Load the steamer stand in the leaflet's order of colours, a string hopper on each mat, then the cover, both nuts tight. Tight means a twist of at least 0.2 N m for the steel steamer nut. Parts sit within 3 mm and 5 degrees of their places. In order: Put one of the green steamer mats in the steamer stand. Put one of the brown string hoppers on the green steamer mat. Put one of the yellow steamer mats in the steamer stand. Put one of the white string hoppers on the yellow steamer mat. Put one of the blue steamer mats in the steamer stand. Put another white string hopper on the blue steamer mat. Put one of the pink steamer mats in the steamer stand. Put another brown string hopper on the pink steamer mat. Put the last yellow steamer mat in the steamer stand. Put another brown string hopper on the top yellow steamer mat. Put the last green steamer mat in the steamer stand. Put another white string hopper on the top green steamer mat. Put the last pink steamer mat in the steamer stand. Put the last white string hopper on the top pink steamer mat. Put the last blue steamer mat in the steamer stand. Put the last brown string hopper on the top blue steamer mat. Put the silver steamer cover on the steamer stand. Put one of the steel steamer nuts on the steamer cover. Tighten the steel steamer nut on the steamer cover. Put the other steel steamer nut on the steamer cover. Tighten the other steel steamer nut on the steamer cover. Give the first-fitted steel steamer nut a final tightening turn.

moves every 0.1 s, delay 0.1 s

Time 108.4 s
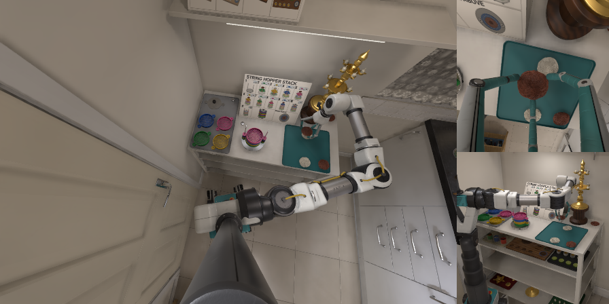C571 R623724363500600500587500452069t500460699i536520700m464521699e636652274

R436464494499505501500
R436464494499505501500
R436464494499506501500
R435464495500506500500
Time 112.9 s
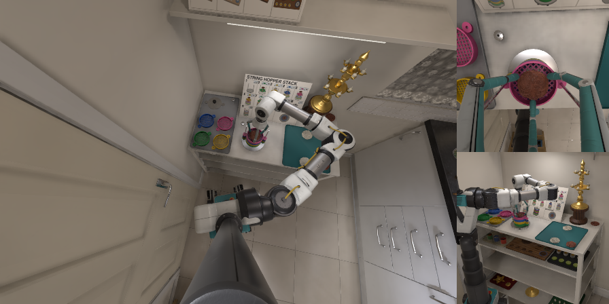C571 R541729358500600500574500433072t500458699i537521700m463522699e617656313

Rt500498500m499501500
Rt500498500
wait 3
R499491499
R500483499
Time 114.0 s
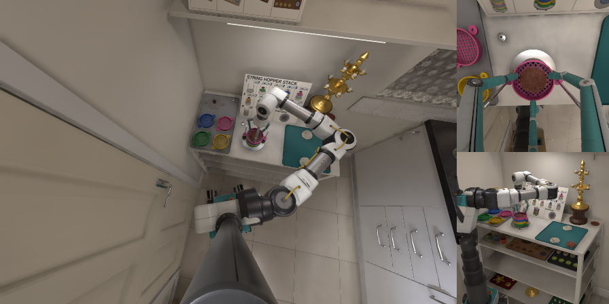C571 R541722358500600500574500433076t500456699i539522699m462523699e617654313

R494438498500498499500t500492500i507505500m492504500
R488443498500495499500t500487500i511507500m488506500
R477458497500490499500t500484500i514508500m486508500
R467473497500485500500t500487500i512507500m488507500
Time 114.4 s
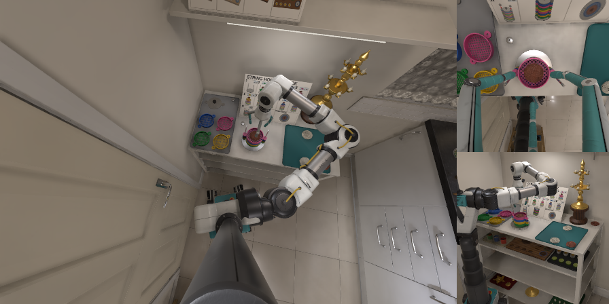C571 R540703358500600500575500434094t500447699i546526700m454526699e615647315

R457486496500481500500m493504500
R450494496500478500500e469495528
R446501496500476500500e465496529
R445507495500475500500
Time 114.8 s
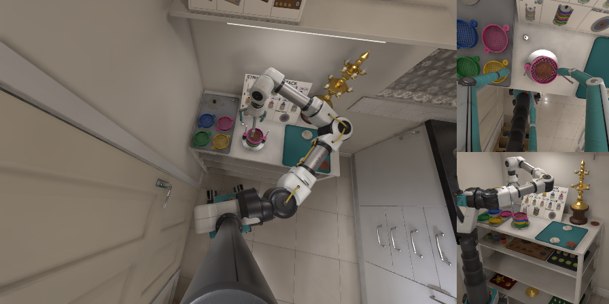C571 R528696357500600500586500449120t500434699i557533700m443533699e607644323

R445516495500475500500
R446526495500476500500
R447536496500477500500
R450545496500478500500
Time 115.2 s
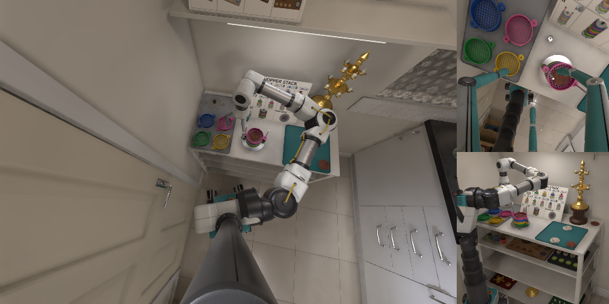C571 R511701356501600500597499475120t500434699i557533700m443533699e594645332

R454552496500479501500
R458556496500481501500
R461558496501482501500
R464557496501484501500e473526509
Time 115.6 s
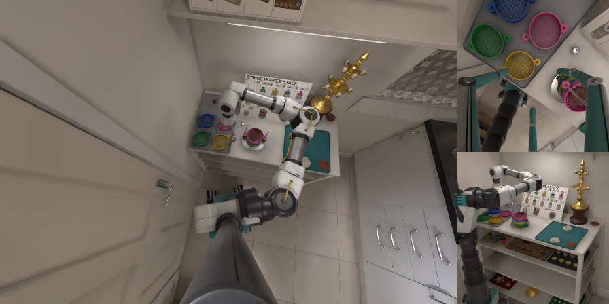C571 R496717355501600499600499499120t500434699i557533700m443533699e582652339

R471553496501487501500
R478546497501491500500
R487538498500494500500
R493529498
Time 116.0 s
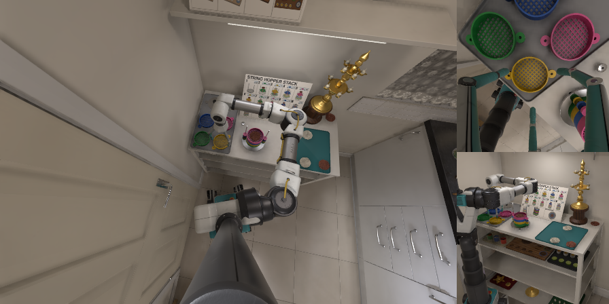C571 R486735354501600500599500514120t500434699i557533700m443533699e573661341

R497519499
hold
hold
hold
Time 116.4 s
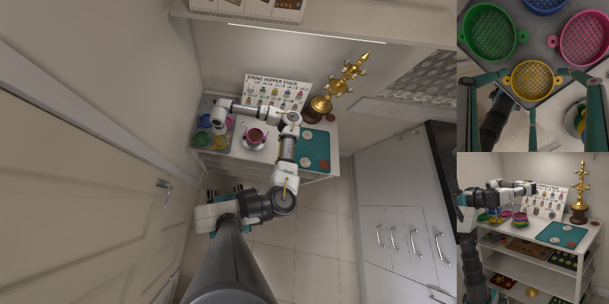C571 R485743354501600500598499517120t500434699i557533700m443533699e572664342

hold
hold
R499501498
R499503498
R499505499
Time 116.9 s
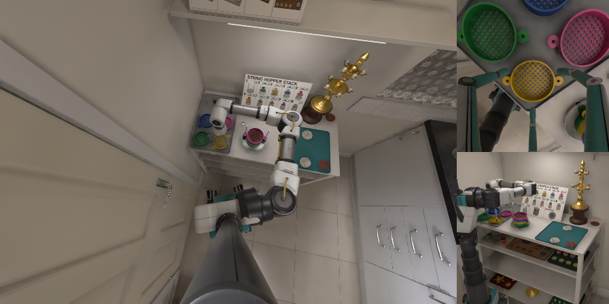C571 R485743354500600500598500517120t500434699i557533700m443533699e572665342

R499506499
R499506499
R499506499
R499506499
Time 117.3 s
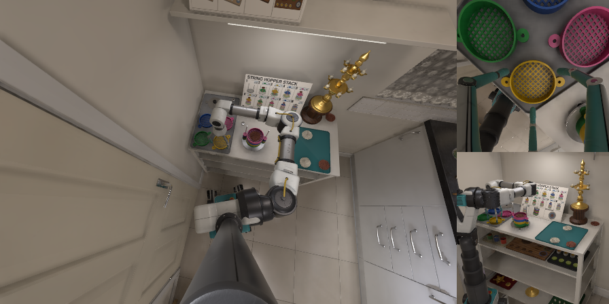C571 R484746354500600500598500517120t500434699i557533700m443533699e572666341

R499506499
R499506499
R499505499
R500504499
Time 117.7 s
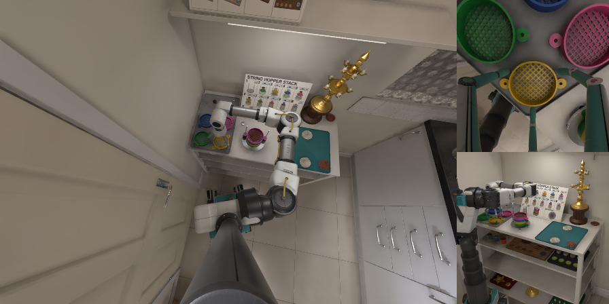C571 R484748354500600500598500517120t500434699i557533700m443533699e571667341

hold
hold
Rt500503500i498499500m503499500
Rt500509500i493496500m508496500
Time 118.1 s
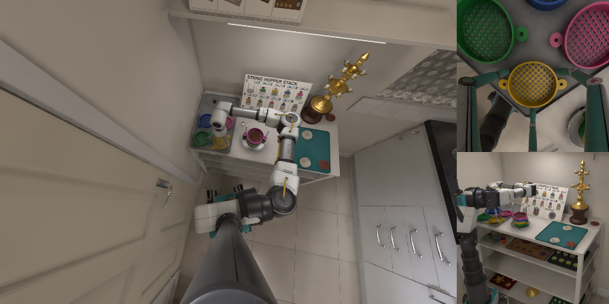C571 R485749354500600500598500517120t500434699i557533700m443533699e571667341

Rt500511500i490494500m510494500
Rt500507500i491495500m509495500
Rt500515499i480489499m521487499
Rt500525498i468482496m533480496
Rt500526498i467481496m534479496
Ri467481496
Rm534480495
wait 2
R499490499
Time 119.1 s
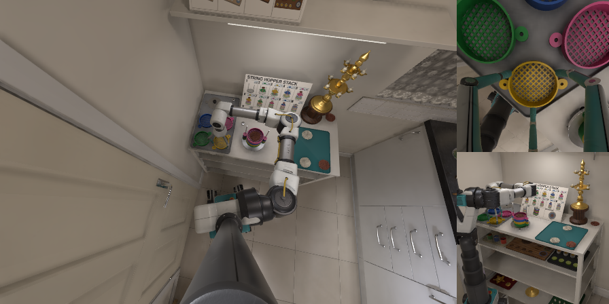C571 R485749354500600500598500517105t500443699i551530699m449530699e572667341

R499480499
R501463499
R503449499501502500500
R507437499501504500500
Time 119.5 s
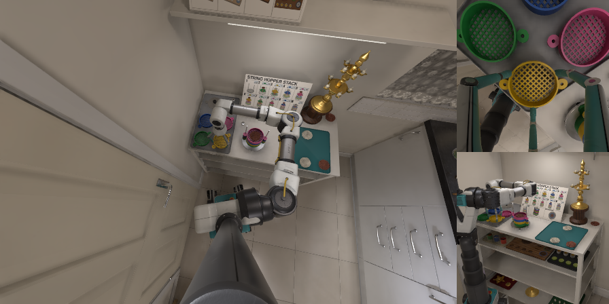C571 R485742354500600500599500517105t500443699i551530699m449530699e572665341

R512431499500506500500
R516429499500507500500
R518429499499508500500
R523430500500511500500e520465492
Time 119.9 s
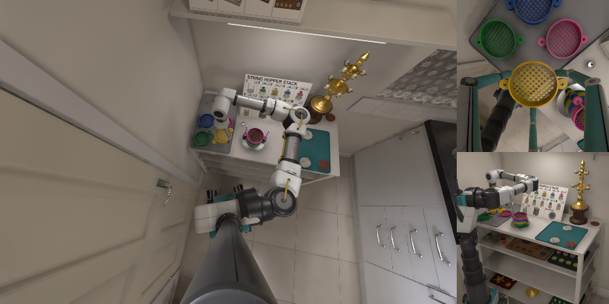C571 R489720355500600501599500511105t500443699i552530699m449530699e576655341

R529434500500514499500
R538443501500517499500
R545454501499521499500i466482496
R551469502499523500500
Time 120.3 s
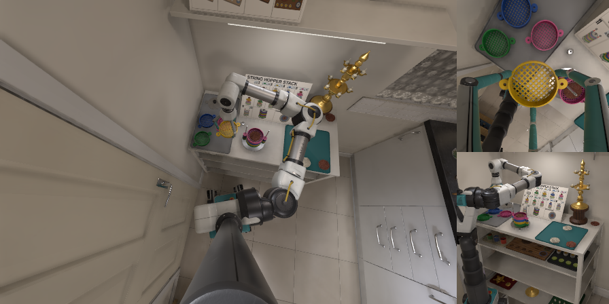C571 R499700356500600501600500495105t500443699i551530699m449530699e583645338

R553483501500525500500
R554494501500525500500
R554499501500525499500
R554502502500525499500
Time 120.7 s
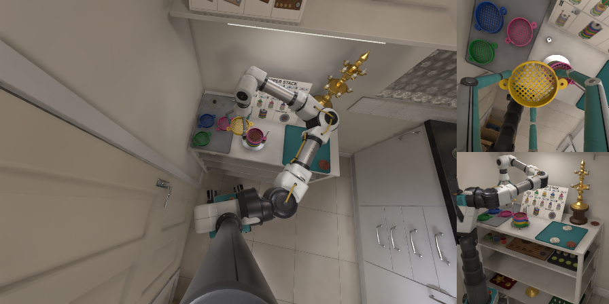C571 R516695356499600500595501468105t500443699i551530699m449530699e596643331

R554503502500525499500
R551504501500524499500
R547505501500522499500
R535509500500517499500
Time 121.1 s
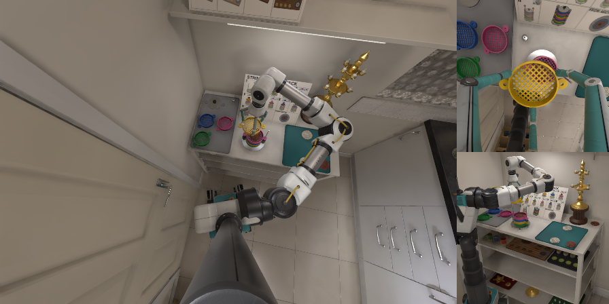C571 R533696358500600500582500443105t500443699i551530699m449530699e609645321

R523512500500511499500
R512510499
hold
R500501499500501500500
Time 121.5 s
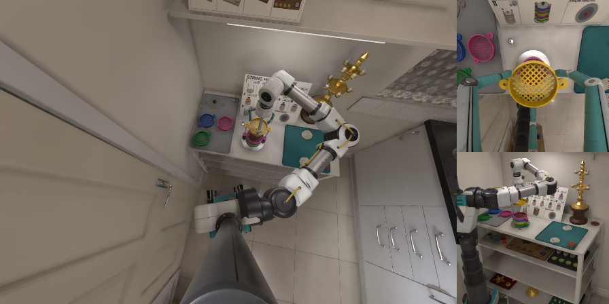C571 R541700358501600500574500433105t500443699i551530699m449530699e615647315

R499499499
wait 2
R499500498
R498502498500501500500
R498504498
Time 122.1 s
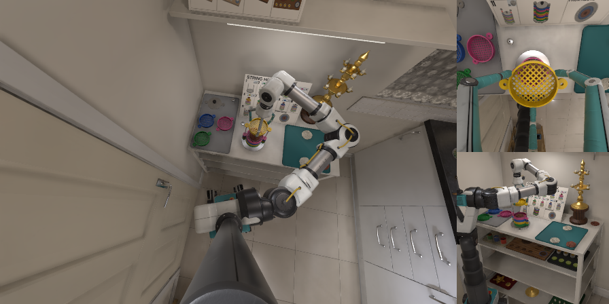C571 R541700358500600500574500433105t500443699i551530699m449530699e615647315

R498505499
R498505499
R499505499
R499506498
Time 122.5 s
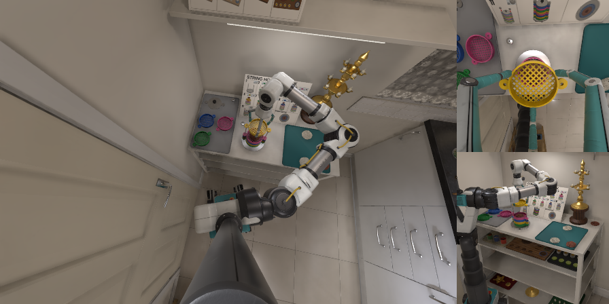C571 R541702358500600500573500432105t500443699i551530699m449530699e615648315

R499506498
R499505499e504499496
Ri466482496m535481495
R499500499
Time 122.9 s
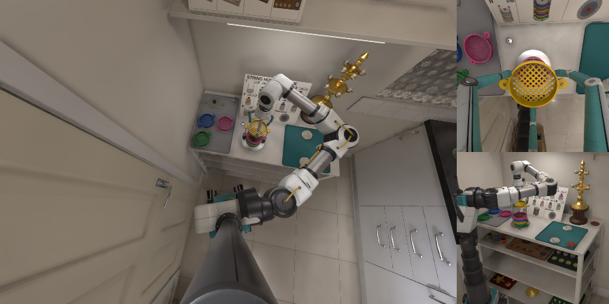C571 R541704358500600500573500432105t500443699i551530699m449530699e616648314

hold
hold
R499505499
R499513499
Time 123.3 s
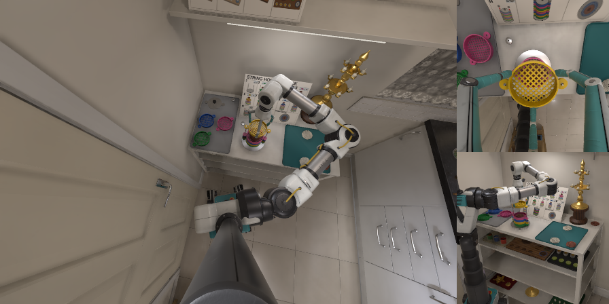C571 R541704358500600500573500432105t500443699i551530699m449530699e616647314

R499524499
R499533499
R499538498
R499539498
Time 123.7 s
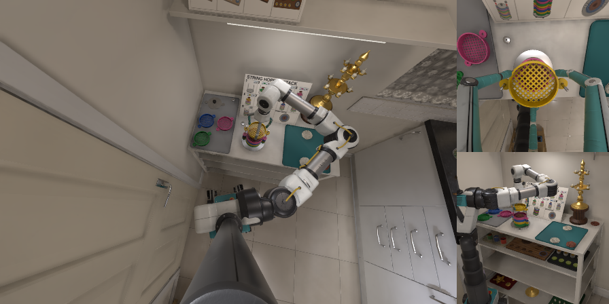C571 R541713358500600500573500432105t500443699i551530699m449530699e616650314

R499533498
R499525499
R499517499
R499512499
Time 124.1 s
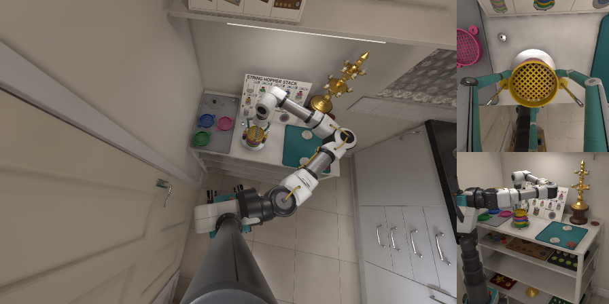C571 R541723358500600500573500432105t500443699i551530699m449530699e617654313

Ri465483496
R499503498t500518499i473487498m526485498
Rt500506500i491495500m509495500
Rt500499500i501500500m499500500
Rt500499500m499501500
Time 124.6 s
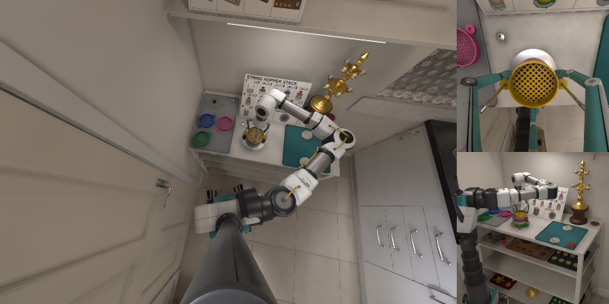C571 R541726358500600500573500432106t500442699i552531699m448531699e617655313

Rt500498500i501501500m499501500
R499499499t500498500i501501500m499501500
Rt500494500i504502500m496502500
Ri504502500
Ri502501500m498500500
Ri499499500
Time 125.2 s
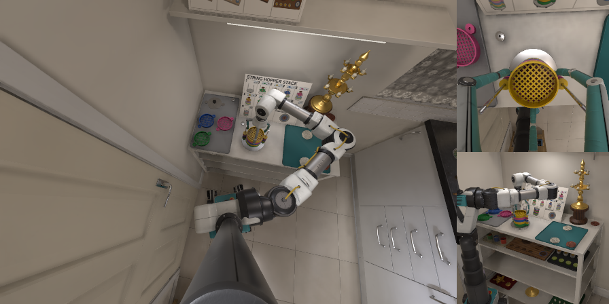C571 R541726358500600500573500432118t500435699i557533699m444533699e617655313

Ri499499500
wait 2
R500491499
R500482499
R500471499
R500462499
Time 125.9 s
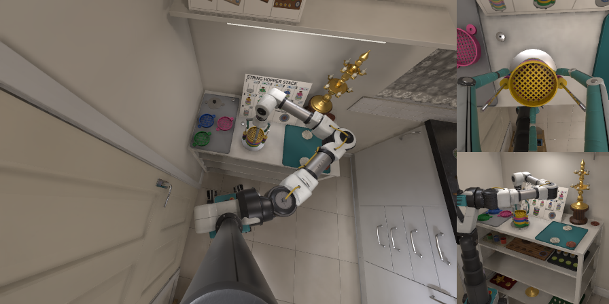C571 R541724358500600500573500432118t500435699i556533699m443533699e617654313

R499451499e500482500
R500442498t500504500i497498500m503498500
R506443495500501500500t500510500i493496500m508495500
R515451491500503500500t500513500i489494500m511494500
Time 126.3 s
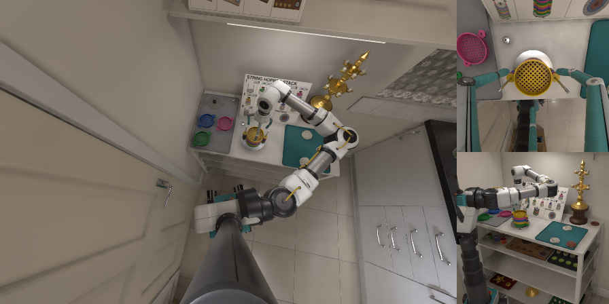C571 R541710358500600500573500432116t500436699i556532699m444532699e617650313

R531466486500505500500t500513500i489494500m511494500
R546480480500507500500t500506500i496497500m505497500
R557491476500509500500t500504500i496497500m504497500
R562498474500510500500t500504500i495497500m505497500
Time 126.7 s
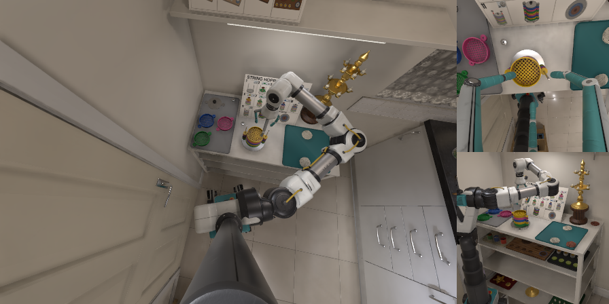C571 R548698355500600500571500430088t500451699i544526699m456526699e622647307

R564503473499510499500t500512499i485492498m514492498
R564507474499510499500t500502500i498499500m502499500
R563511474500509499500t500496501i504502501m496502501
R563516474500509500500
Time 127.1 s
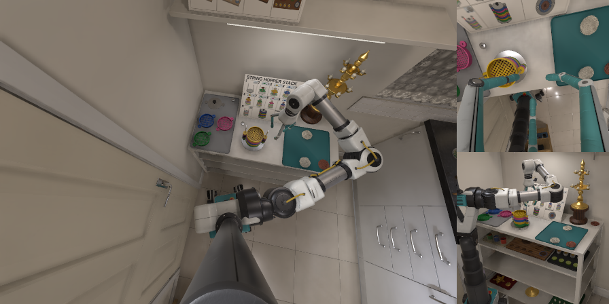C571 R570698347500600500562500421067t500460699i534520698m466519698e632649288

R562520474500509500500
R561523474500510499500e514507435
R560526475500509499500e510509438
R559527476500509499500
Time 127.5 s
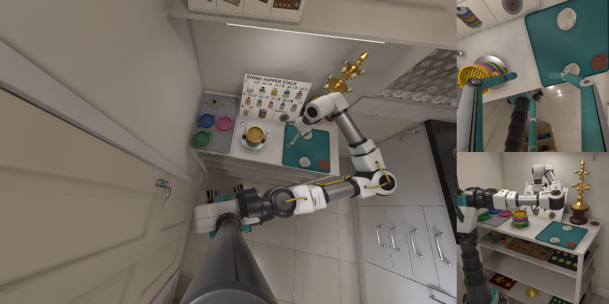C571 R590705339500600500553501415081t500453700i541523700m460523700e639651267

R559528476500509500500
R559529475500509500500
R559529475500509499500
R559529475500509499500e497503456
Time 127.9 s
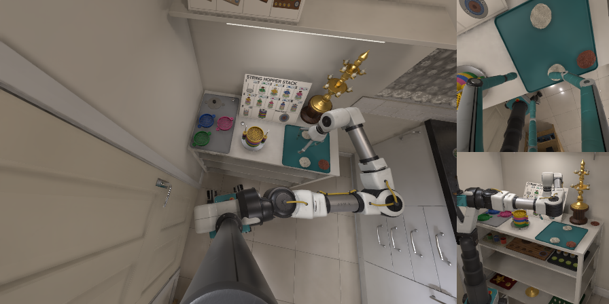C571 R610714332499600500544500410081t500453700i541523700m459523700e640653249

R559529476500509499500
R559529476500509500500
R559529476500509500500
R559529476500509499500e495503474
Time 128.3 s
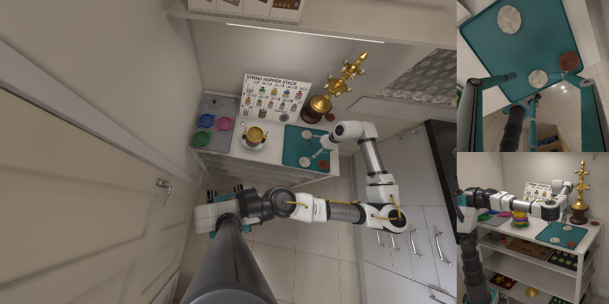C571 R629724325500600500535500406081t500453700i541523700m459523700e639653236

R558529476501509499500e496504481
R555530477500509499500e497505486
R547530480500508499500e498504491
R536531484500506499500e499505496
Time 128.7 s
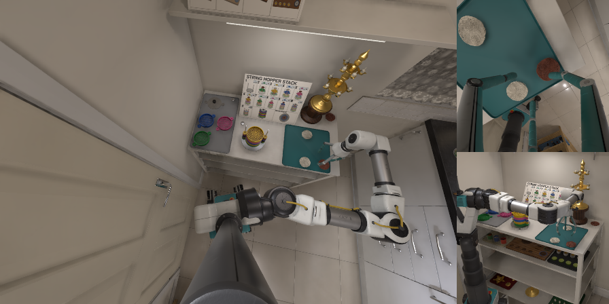C571 R648734318499600500526500403081t500453700i541523700m459523700e637654229

R523529490
R512525495
R504516497
R501508499
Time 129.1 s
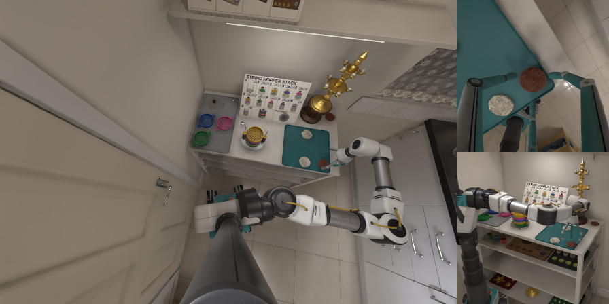C571 R658744314500600500520500402081t500453700i541523700m459523700e637655228

hold
hold
hold
hold
hold
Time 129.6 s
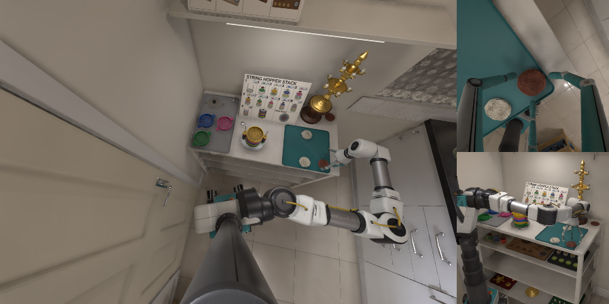C571 R659746314500600500520500402081t500453700i541523700m459523700e637655228

R498498500
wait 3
R498500500
R497502501
R497504501
R497505501
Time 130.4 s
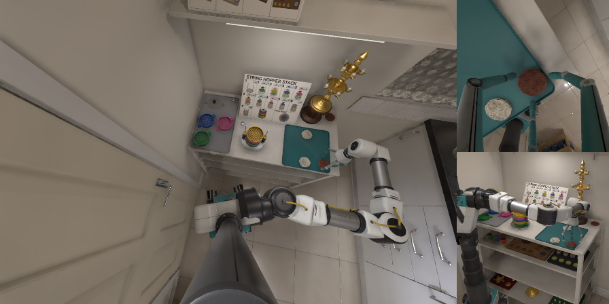C571 R658746314500600500520500402081t500453700i541523700m459523700e637655228

R498506500
R498506500
R499506500
R499505500
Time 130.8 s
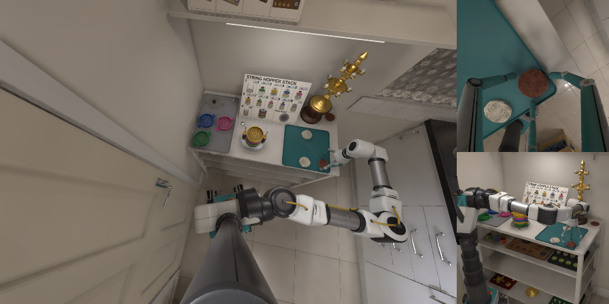C571 R658749314500600500520500402081t500453700i541523700m459523700e637655229

R499504499
hold
hold
Ri499500500
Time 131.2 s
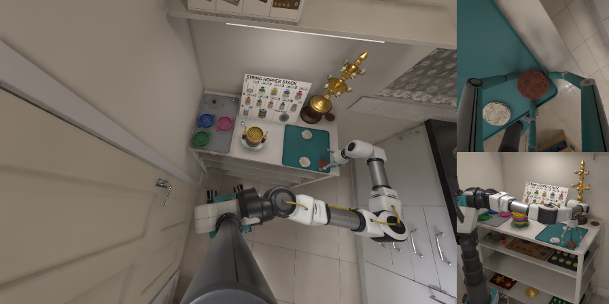C571 R658750314500600500520500402082t500453700i542524700m459523700e637655229

Rt500505500m505498500
hold
Rt500505500m505498500
Rt500501500i498499500m501499500
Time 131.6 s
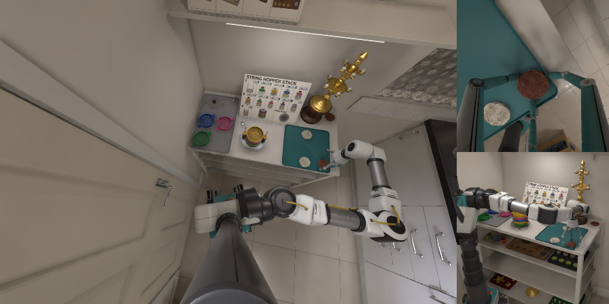C571 R658750314500600500520500402076t500458700i542524700m463522700e637655229

Rt500505499i492496499m506496499
Rt500507498i490494498m509495498
R498499500t500508499i489494499m509495499
Ri489494499m509495499
